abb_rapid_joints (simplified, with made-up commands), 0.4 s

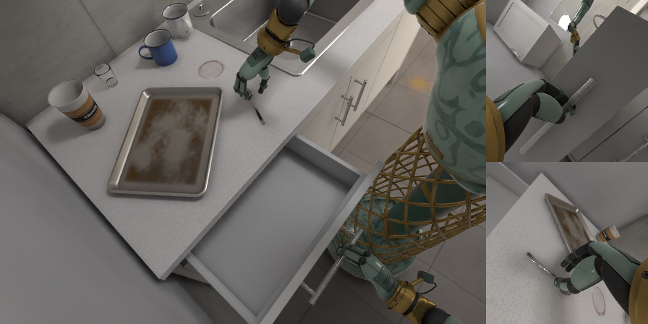R joints 129 67 48 114 -105 -51 41, 435 -248 960, 1 -5 -100, 98 18 0, 22, tips 12 22 104, 18 56 105, 3 57 105. L joints 59 56 44 92 -112 66 -12, 328 131 796, 48 -63 -61, -38 49 -79, 0, tips 13 -39 102, 18 -45 105, 4 -43 103. Torso joints 678. Camera 495 209 1442, 1 -49 -87, -97 20 -12
T_ROB_R: MoveAbsJ [129.0,66.5,48.3,113.9,-105.2,-50.5,41.4], v10, fine, tool0;
T_ROB_R: g_MoveTo 21.8;
T_ROB_R: Set_thumb [12.4,22.2,104.0];
T_ROB_R: Set_index [17.7,56.5,105.0];
T_ROB_R: Set_middle [3.5,56.7,105.1];
T_ROB_L: MoveAbsJ [58.5,55.7,43.7,92.3,-111.9,66.4,-11.9], v10, fine, tool0;
T_ROB_L: g_MoveTo 0.0;
T_ROB_L: Set_thumb [12.9,-38.8,102.3];
T_ROB_L: Set_index [18.2,-45.0,104.7];
T_ROB_L: Set_middle [4.0,-42.5,103.2];
Set_torso [677.9];

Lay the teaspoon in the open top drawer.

T_ROB_R: MoveAbsJ [125.8,66.2,46.7,113.8,-109.6,-47.1,44.1], v60, fine, tool0;
T_ROB_R: g_MoveTo 22.0;
T_ROB_R: Set_thumb [12.2,22.0,104.0];
T_ROB_R: Set_index [17.7,57.1,104.8];
T_ROB_R: Set_middle [3.5,56.9,105.2];
T_ROB_L: MoveAbsJ [58.7,55.9,43.7,92.5,-112.0,66.2,-12.0], v10, fine, tool0;
T_ROB_L: g_MoveTo 0.4;
T_ROB_L: Set_thumb [15.2,-61.0,90.2];
T_ROB_L: Set_index [16.1,-28.0,96.4];
T_ROB_L: Set_middle [4.3,-38.3,100.6];
